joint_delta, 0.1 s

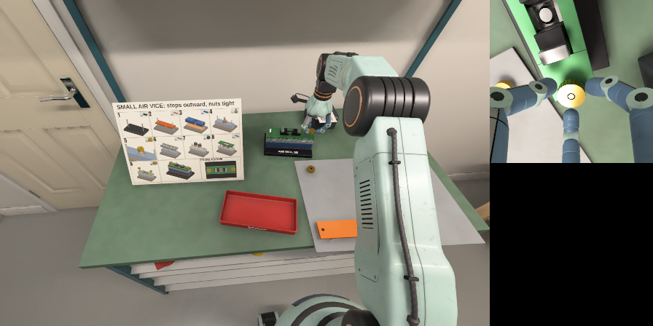R joints 10 54 55 1 67 47, 649 -114 110, -1 0 -100, 54 -84 -1, 34, tips 0 -25 146, 22 12 147, -22 12 146. Torso joints 315. Base. Head -5 52. Camera 44 203 700, 61 -5 -79, -9 -100 0

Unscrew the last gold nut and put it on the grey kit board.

R500496508498492796500t500500500i500500500m500500500 B500500500
